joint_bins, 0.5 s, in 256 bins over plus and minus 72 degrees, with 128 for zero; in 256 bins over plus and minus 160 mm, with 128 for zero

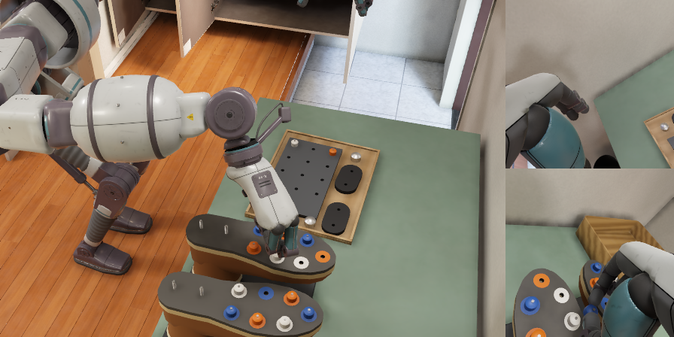R joints -16 107 59 90 67 -79 66, 774 -652 210, 0 1 -100, 65 -76 -1, 3, tips 24 41 132, 27 73 135, 9 56 78. L joints 142 27 -75 101 71 -97 70, 760 -24 346, 0 0 -100, -100 0 0, 119, tips 22 14 152, 30 -130 154, 6 -130 154. Torso joints 271. Base. Camera 922 -1332 1052, -19 70 -69, 97 26 0

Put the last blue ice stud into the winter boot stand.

126 127 129 114 130 135 114 0 128 128 128 128 128 128 128 128 128 128 128 128 128 128 128 128 255 128 128 128 128 128 128 128 128 128 128 128 128 128
